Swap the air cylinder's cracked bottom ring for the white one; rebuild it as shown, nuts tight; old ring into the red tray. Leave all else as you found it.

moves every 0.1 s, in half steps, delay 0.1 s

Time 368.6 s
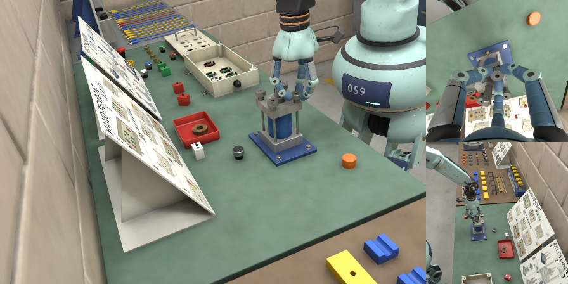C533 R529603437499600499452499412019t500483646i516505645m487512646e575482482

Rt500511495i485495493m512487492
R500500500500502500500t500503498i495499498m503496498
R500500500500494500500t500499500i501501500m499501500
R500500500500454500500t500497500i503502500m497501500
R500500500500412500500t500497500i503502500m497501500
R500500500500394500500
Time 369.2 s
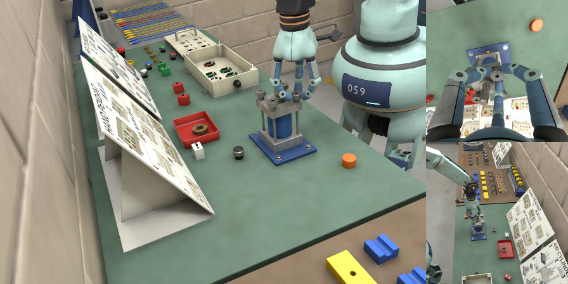C533 R529603437500600499474499403024t500480646i519506646m485514646e575482482

R500500500500392500500i501501500
R500500500500392500500t500498500i501502500m498500500
R500500500500404500500t500504501i495502501m501495501
R500500500500442500500t500504501
hold
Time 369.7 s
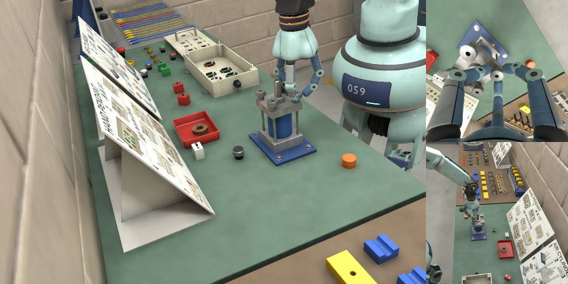C533 R529603437500600499562499421025t500480647i518509646m483512647e575482482

R500500500500496500500t500500499i495498500
R500500500500508500500t500506497i494497497m506496497
R500500500500550500500t500512494i487493492m514491492
R500500500500590500500t500517492i482490488m520488488
R500500500500606500500t500513495i485493492m515489491
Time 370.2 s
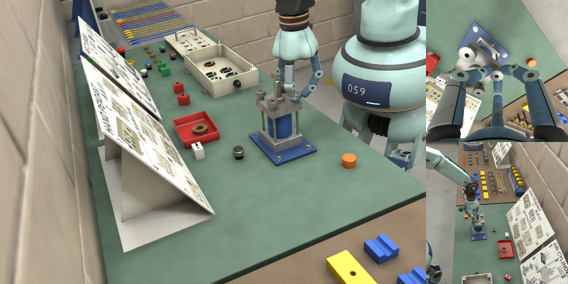C533 R529603437500600499544499410020t500482646i516507646m485511647e575482482

R500498500500608500500t500512495i484495492m513487492
R501498499500608500500t500513494i481497491m511483491
R499498499500598500500t500514493i479499491m511480490
R497498500500560500500t500515492i478501490m511477488
Rt500517491i477502489m512474487
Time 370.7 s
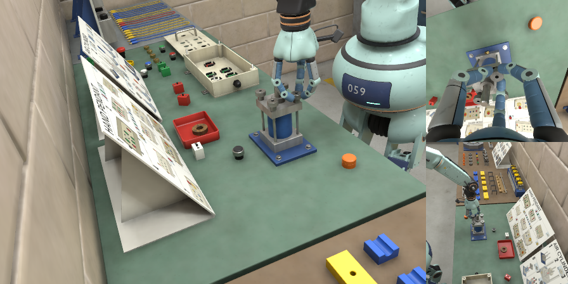C533 R529604437499600499456499410018t500483646i516501645m490516646e575482482

Ri476503489
Rm511473487
Rt500512494i482502493m511482491
Rt500503498i495501498m503494498
Rt500499500i501501500m499501500
Rt500497500i503502500m497501500
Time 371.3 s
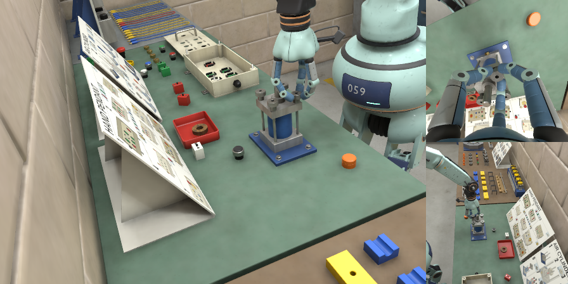C533 R529604437499600499452499412019t500483646i517501645m490516646e575482482

R500494500t500495500i504504500m494501500
R500474500t500494500i504507500m492500500
R500454500i503509501m492497501
R499442501500502500500i501507501m494496501
R493442504500504500500t500498500i501505501m496497501
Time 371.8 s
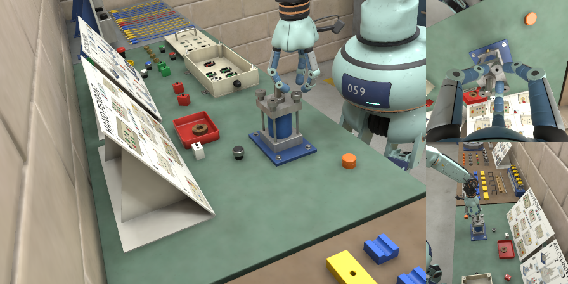C533 R529597437499600499452499412032t500476646i522509646m482515646e578480484

R476452509500510500500
R454464518501516499500m498499500
R430482530501522499500i500501500
R421500536500526500500
R437518529500522500500
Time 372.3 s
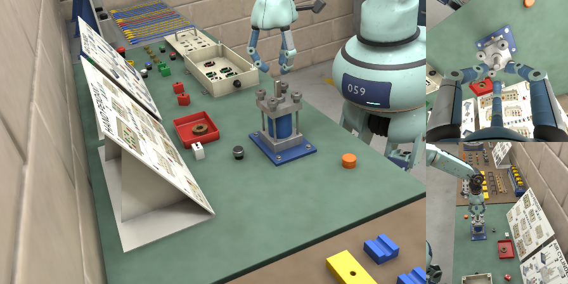C533 R518587442500600499440499420035t500474646i522512646m478512646e578479488

R457536519500514500500
R480554508501508501500
R496564501
R501558499
R501540501499490501500t500504500i496498500m504498500
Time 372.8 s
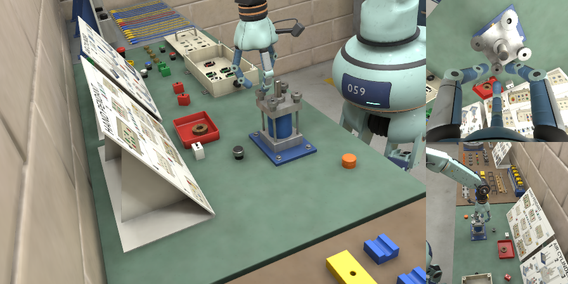C533 R510599446500600500433500426035t500474646i522513646m478512646e568484485

R501520501499450501500
R500506500500422500500t500504500m504498500
R500500500500444500500t500504500i496498500m504498500
Rt500504500i496498500m504498500
R500498500500498500500t500504500i496498500m504498500
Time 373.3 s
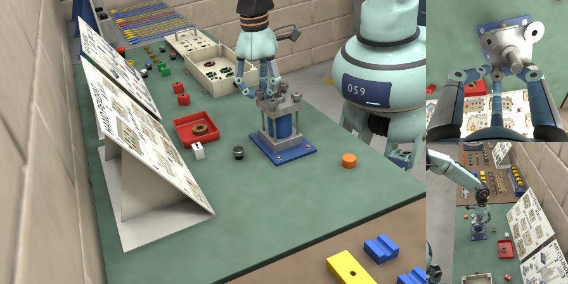C533 R510603446500600499467499406024t500480646i517510646m482510647e566485483

Rt500504500i498499500m500500499
Rt500503499i496497498m505497498
Rt500507496i490494494m512493494
R500500500500510500500t500512493i483490490m518490490
R500500500500550500500t500513493i483490490m518489489
R500500500500588500500
R500498500500606500500i483491490
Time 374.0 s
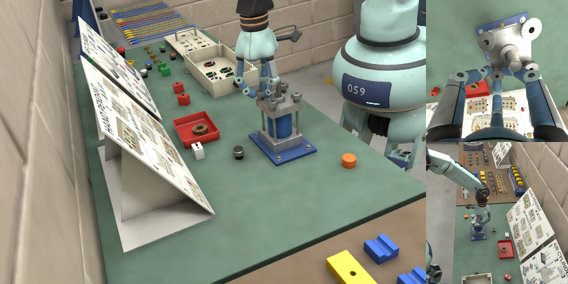C533 R510603446500600499453499412019t500483646i515508646m485509646e566485483

R500498500500608500500t500514493i480490489m519488489
R500498500500608500500t500515493i479489488m520488488
R500498500500596500500t500511495i485492492m515491492
R501498501500558500500t500503499i496498498m504498498
R501498501500512500500t500499500i501501500m499501500
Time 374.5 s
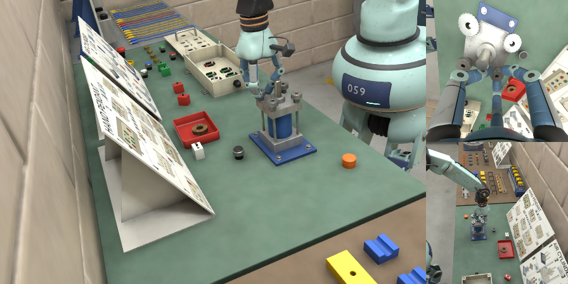C533 R510603446500600500401500489019t500483646i515508646m485509646e566486483

R500500500500456500500t500497500i503502500m497501500
R500500500500412500500t500497500
R500500500500394500500
R500500500500390500500i502501500m498501500
R500500500500392500500t500499500
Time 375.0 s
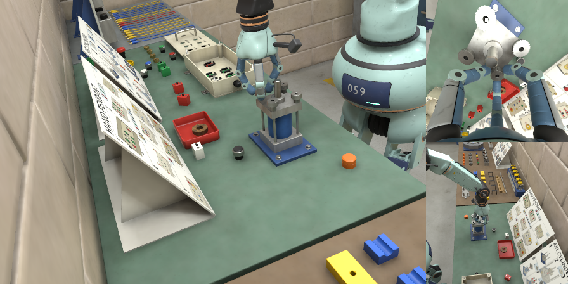C533 R510603446500600500415499447026t500479646i518510646m482510646e566485483

R500500500500402500500t500504500i497498500m504498500
R500500500500442500500m504498500
R500500500500480500500
Rt500499500i496498500m499500500
R500500500500510500500t500503499i496498498m505497498
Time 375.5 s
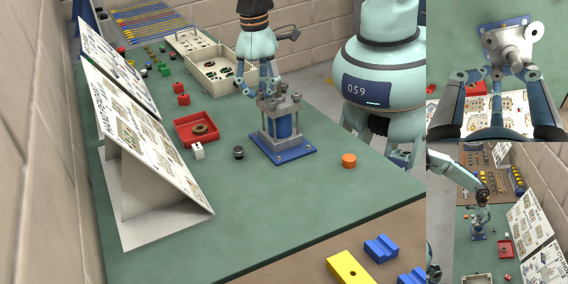C533 R510603446500600499466499406022t500481646i517509646m483510647e566485483

R500500500500548500500t500510496i488493494m513493493
R500500500500588500500t500513494i486492492m516491491
R500500500500606500500
R501500499500608500500i484493492m515490492
R501500499500608500500t500510495i485494492m513490492
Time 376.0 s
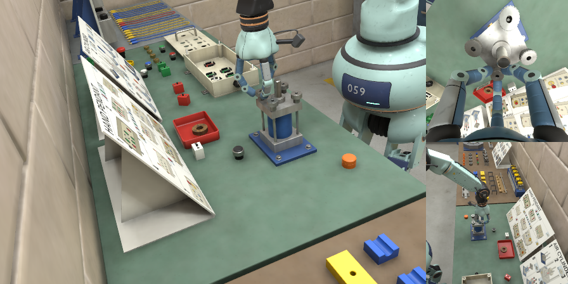C533 R510603446500600499422499437019t500483646i516508646m485510646e566485483

R500500500500598500500t500507497i490496495m509493495
R500498500500558500500t500502499i497499499m503498499
R500498500500512500500t500499500i501501500m499500500
R500500500500456500500t500497500i502502500m497501500
R500500500500412500500t500497500i502502500m497501500
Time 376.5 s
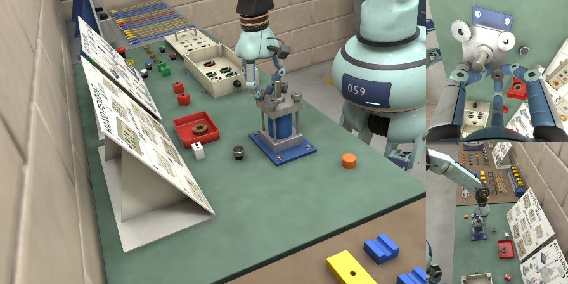C533 R510603446500600500400500496022t500482646i517508646m485511646e566485483

R500500500500394500500
R500500500500392500500m499500500
R500500500500392500500t500498500i501501500m499500500
R500500500500404500500t500504500i496499500m503497500
R500500500500442500500
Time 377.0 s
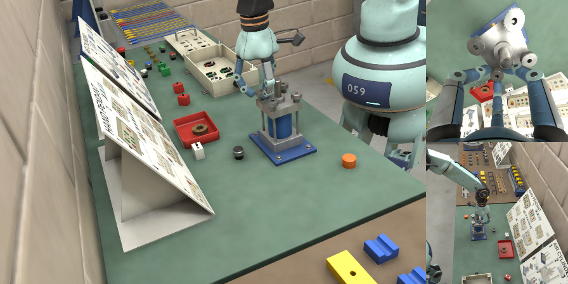C533 R510603446500600499443499418027t500479646i519510646m482512646e566485483

R500500500500478500500m503497500
Rt500499500i496498500m499500500
R500500500500510500500t500503499i495497498m505497498
R500500500500548500500t500510495i488493493m513492493
R500500500500588500500t500513494i485492491m516490491
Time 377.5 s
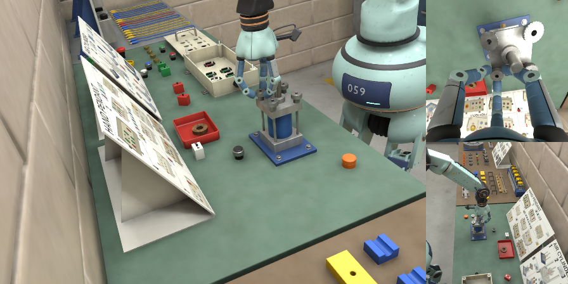C533 R510603446500600499464499407022t500481646i516509647m483510647e566485483

R500500500500606500500
R500500500500608500500t500511495i485496492m513488492
R500500500500608500500i484498493m512487493
R500500500500596500500t500507497i489497495m509491495
R500498500500558500500t500502499i496500499m502497499
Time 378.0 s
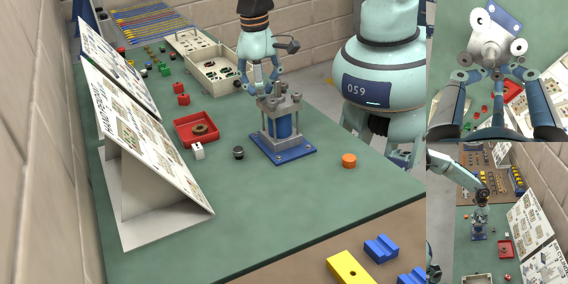C533 R510603446500600500404499473019t500483645i517505646m487513646e566485483

R500498500500512500500t500499500i501501500m498500500
R500500500500456500500t500497500i502503500m495500500
R500500500500412500500t500497500i502503500
R501500501500396500500
R500500500500394500500i502502500
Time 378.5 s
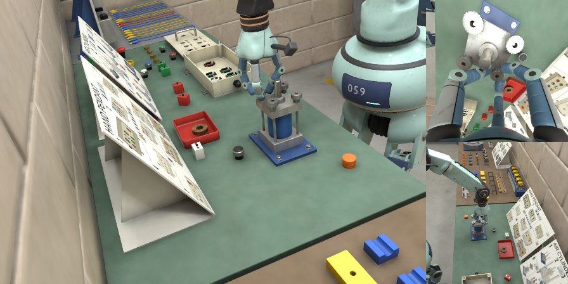C533 R510603446500600500407500464025t500480646i519506646m484514646e566485483

R500500500500394500500t500499500i501504500m498499500
R500500500500402500500t500503501i495502501m501495501
R500500500500440500500i495501501
R500500500500478500500t500504501
Ri495498500
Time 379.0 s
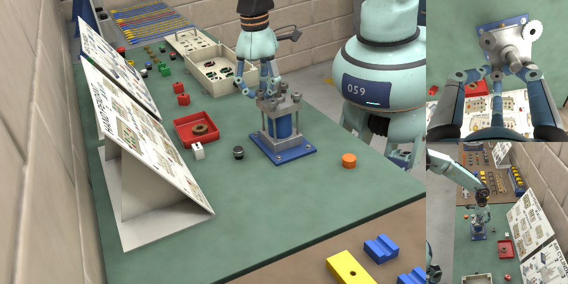C533 R510603446500600499465499406024t500481647i517509647m483511647e566485483

R500500500500510500500t500500499i495497500m500499500
R500502500500548500500t500505498i495497498m506496498
R500502500500588500500t500511495i488493493m513492493
R500500500500606500500t500515493i483492489m517488490
R499500501500608500500t500513494i483496491m515487491
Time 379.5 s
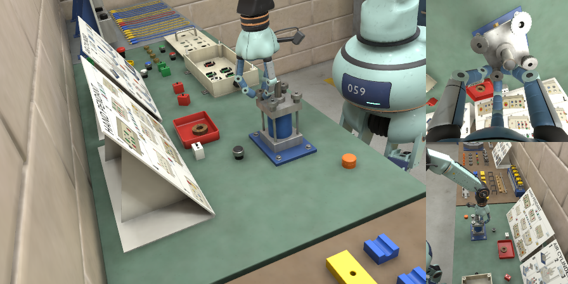C533 R510603446499600499436499423020t500482647i516506647m485512647e566485483

R500500500500606500500i482499491m512485491
R500498500500596500500t500514494i479499490m511481491
R499498501500558500500t500515493i477501490m511477489
Rt500516492i475501488m513474487
Rm512474487
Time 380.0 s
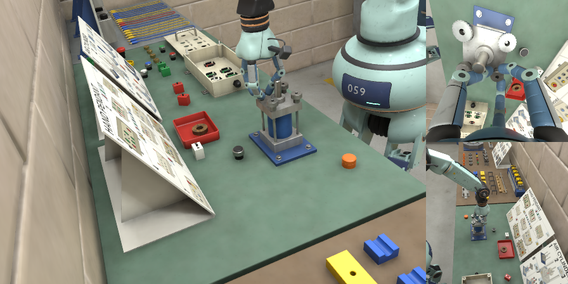C533 R510604445500600500400500496018t500484646i516502645m489516646e566486483

Ri475502489m511473487
Rt500512495i482502493m512482491
Rt500504498i495501498m503494498
Rt500499500i501501500m499501500
Rt500497500i503502500m497501500
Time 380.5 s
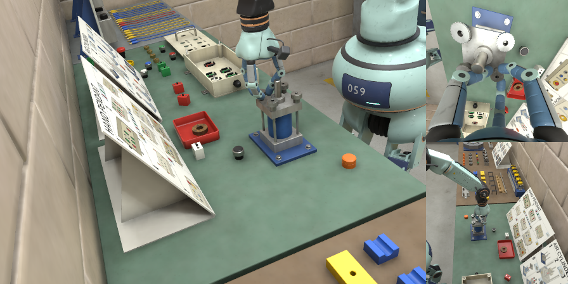C533 R510603445500600500400500497019t500483646i517501646m490516646e566486483

R499494501t500495500i504504500m494501500
R499476501t500493499i504507500m492500500
R500456500t500495500i503509501m493497501
R501444501i501507501m495496501
R503442497500496500500t500499501i501504501m496497501
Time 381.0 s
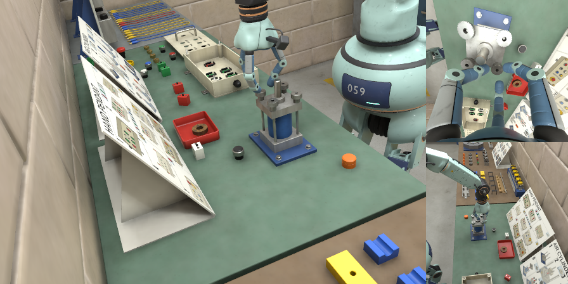C533 R510597446499600500400499497032t500476646i522510646m481515646e568484485

R508448482500488500500t500499500
R512462466500480500500i501501500
R518480450500474500500i500501500
R520498443500470500500
R518520452501474499500
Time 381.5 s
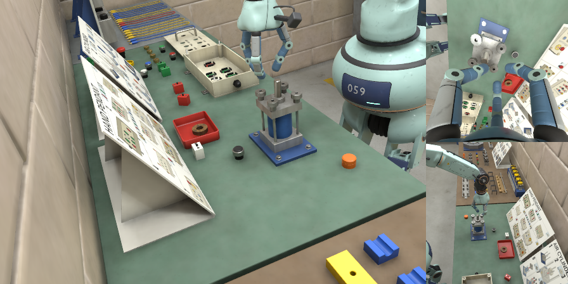C533 R513587437499600499402499481035t500475646i522512647m478513647e573481486

R512540469499482499500
R505556485499490499500
R502564496
R500556500
R500540500499490501500t500504500i496498500m505497500
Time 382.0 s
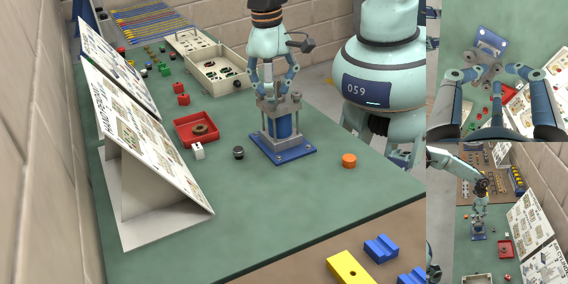C533 R515600432500600500405500470035t500475646i522513647m478513647e569486479

R500520500499452501500
R500506500500424500500t500504500i496497500m505497500
R500500500500444500500t500504500i496497500m505497499
Rt500504500i496497500m503498499
Rt500504500i495498500m501499499
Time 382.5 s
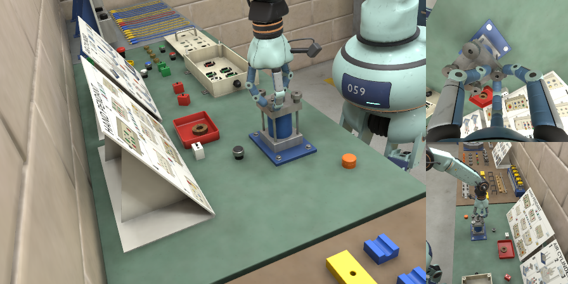C533 R515603432500600499424499435023t500480646i517509647m483510647e567487477

Rt500501500i499500499m502499499
Rt500504498i493496496m508495496
Rt500508496i488493493m514492493
R500500500500510500500t500510495i486492493m516491492
R500498500500550500500t500511495i485492492m516491492
R500498500500588500500
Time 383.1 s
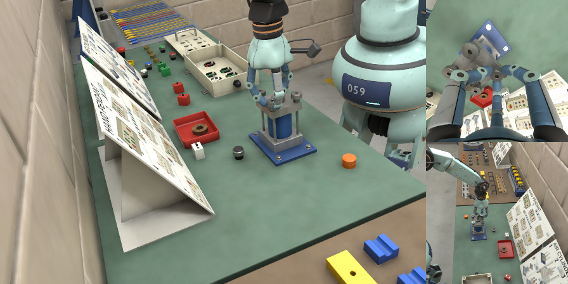C533 R515603432500600499420499440019t500482646i515508646m484509646e567487477

R500498500500606500500
R501498501500608500500t500512494i483491490m518490490
R501498501500610500500t500514493i481490489m520489488
R500498500500598500500t500515492i479489487m521487487
R500498500500558500500i478489487
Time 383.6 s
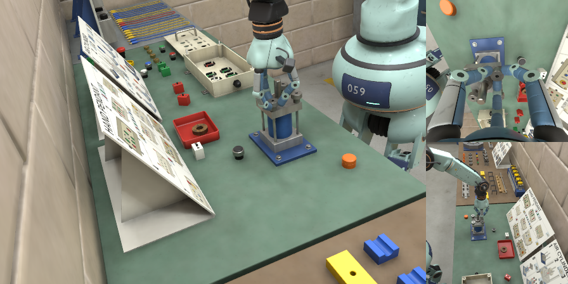C533 R515604432500600500405500533019t500483646i516508646m485509646e567487477

R501498501500520500500
Rt500513494i481491490m518489490
Rt500510496i484493492m515491492
Rt500511495i483492491m516490491
Rt500509496i486493493m513492493
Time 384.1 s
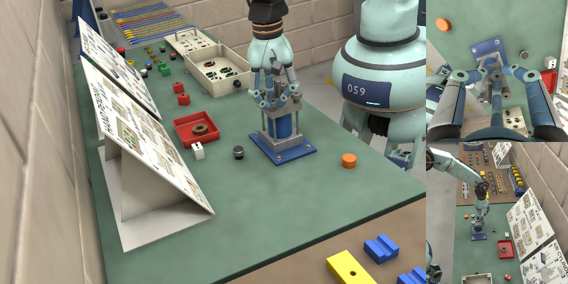C533 R515603432500600500412500548019t500483646i516508646m485509646e567487477

Rt500504498i493497497m506496497
Rt500499500i501500500m499500500
R500498500500470500500t500498500i502501500m498501500
R500500500500426500500t500496500i503502500m497502500
R500500500500400500500
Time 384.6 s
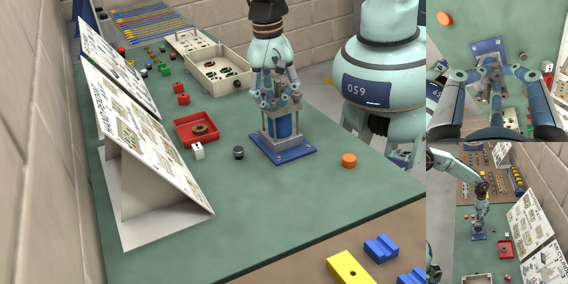C533 R515603432500600500406500534023t500480646i518509647m483510647e567487477

R500500500500390500500t500499500
R500500500500394500500t500499500i501501500m498501500
R500500500500396500500t500501501i497499500m502498500
R500500500500426500500t500504501i495498500m504497500
R500500500500468500500t500504500
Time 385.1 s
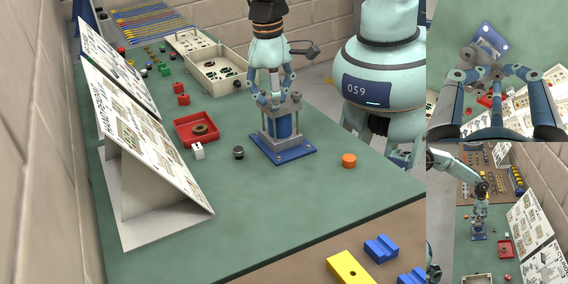C533 R515603432500600499419499441027t500478647i518510647m482511647e567487477

R500500500500492500500t500506500i495497500m505497500
Rt500504500i500500499m501500500
R500500500500532500500t500506497i492496496m508496496
R500500500500576500500t500512494i484491491m516491491
R500500500500602500500t500517490i477487485m523486485
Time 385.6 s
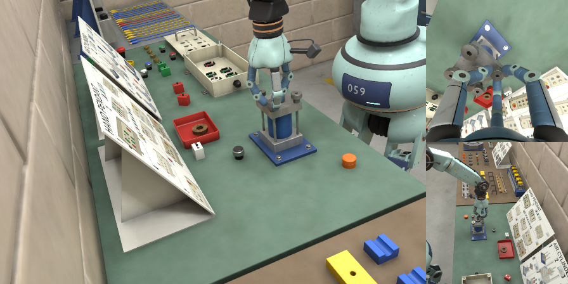C533 R515603432499600500414499449020t500483647i516509647m484510647e567487477

R500500500500606500500i477487486
R500500500500608500500i477488486m521487486
R500498500500606500500
R500498500500574500500t500516492
R500498500500532500500
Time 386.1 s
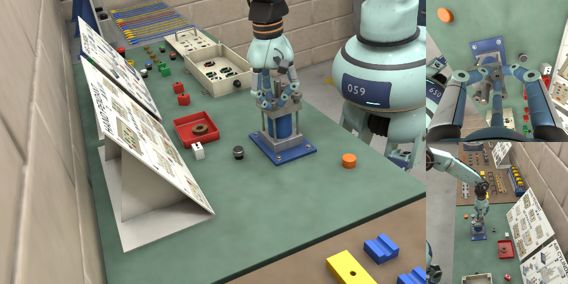C533 R515603432500600500409500542018t500483646i516508646m486510646e567487477

Ri477490487m519486487
hold
Rt500514493i479491489m517487489
Rt500507497i490496496m508494496
Rt500499500i501500500m500501500
R500500500500470500500t500497500i502501500m498501500
R500500500500426500500t500496500i503502500m496502500
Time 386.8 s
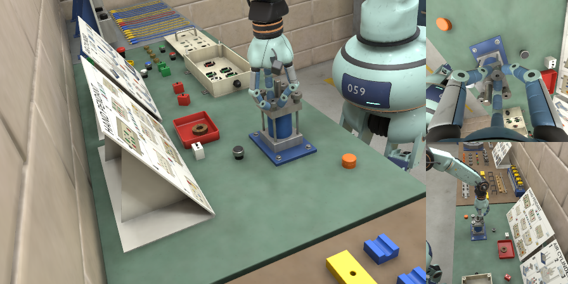C533 R515603432500600500411500546021t500482647i518508647m485511647e567487477

R500500500500398500500t500497500i503502500
R500500500500394500500
R500500500500394500500t500498500m498501500
R500500500500394500500t500502500i496500500m501497500
R500500500500426500500t500505500i494499500m504496500
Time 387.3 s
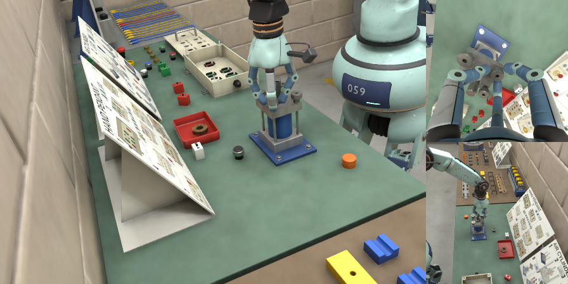C533 R515603432499600500410499456029t500478647i521510647m481512647e567487477

R500500500500466500500i494498500
R500500500500492500500t500505500i495497500m505497500
Rt500502499i497498498m503498498
R500500500500532500500t500508496i489494494m511494494
R500502500500576500500t500514492i481489488m519489488
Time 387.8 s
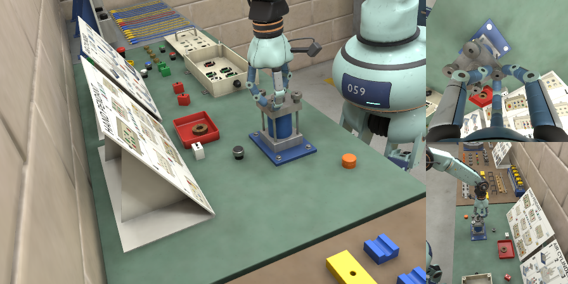C533 R515603432499600499422499437021t500482647i516509647m484509647e567487477

R500500500500600500500t500517491i478488486m522487486
R500500500500608500500t500513493i481492489m516488490
R501498499500608500500t500512495i481495491m512487492
R500498500500606500500t500512494i479498491m511483491
R500498500500576500500i478501491m510481491
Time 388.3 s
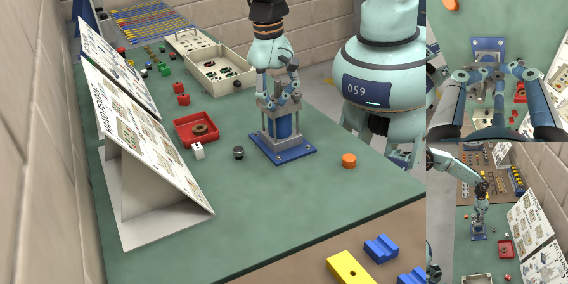C533 R515603432500600500403500526019t500484646i518503646m488514646e567487477

R500498500500532500500t500514493i475501489m512479489
Rt500515492i473500487m514478487
Rt500516492i472500487m514478487
Rt500514493i476496488m516482488
R500500500500502500500t500507497i489498496m507492496
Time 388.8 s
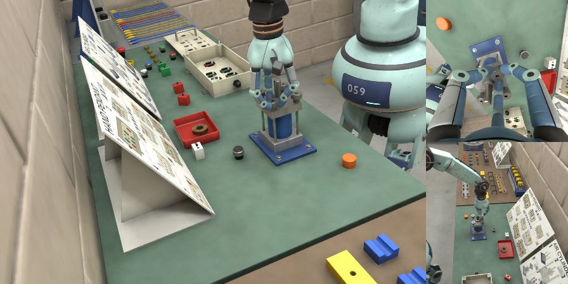C533 R515603432500600500412500547018t500484646i517505646m487512646e567487477

Rt500499500i501499500m500501500
R500498500500472500500t500497500i502501500m498501500
R500500500500426500500t500496500i504502500m496502500
R500500500500400500500
R500500500500392500500
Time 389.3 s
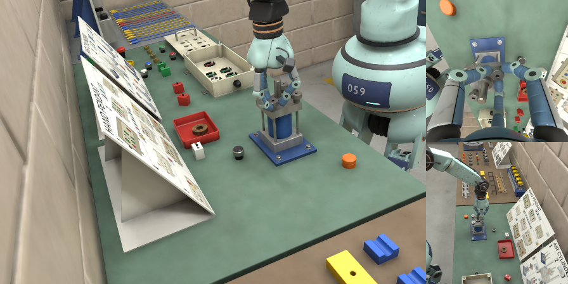C533 R515603432500600500401500514026t500480646i520506646m485514646e567487477

R500500500500392500500t500499500i500502500m497500500
R500500500500396500500t500502500i495503500m499495500
R500500500499424499500t500504500i493502500m502494500
R500500500500466500500m502495500
R500500500500492500500t500504500i495498500m503497500
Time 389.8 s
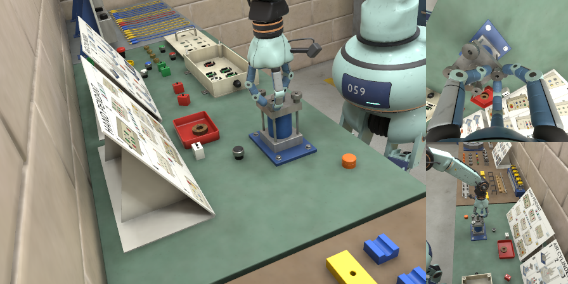C533 R515603432500600499423499436023t500481646i517509647m483511646e567487477

R500500500t500501500i498499499m502499499
R500500500500532500500t500507497i490494495m511494495
R500502500500576500500t500514493i482490489m518490489
R500500500500600500500t500517491i478489487m521487487
R500500500500610500500t500515492i479492488m518485488
